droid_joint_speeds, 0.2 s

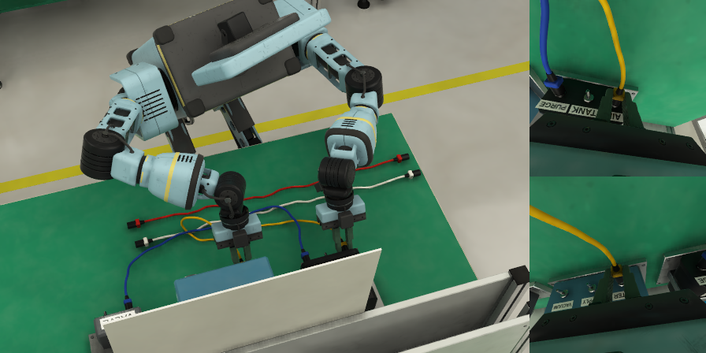R joints -14 142 60 98 91 -70 71, 646 -242 65, 46 -11 -88, 24 97 0, 18. L joints 144 5 -93 58 -94 76 -139, 724 2 63, 44 -10 -89, 24 97 1, 18. Torso joints 191. Base. Camera 1422 -662 1712, -49 30 -82, 51 86 1

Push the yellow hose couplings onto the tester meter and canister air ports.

[0.00, 0.00, 0.00, 0.00, 0.00, 0.00, 0.00, 1.00, 0.00, 0.00, 0.00, 0.00, 0.00, 0.00, 0.00, 1.00, 0.000, 0.000, 0.000, 0.00]
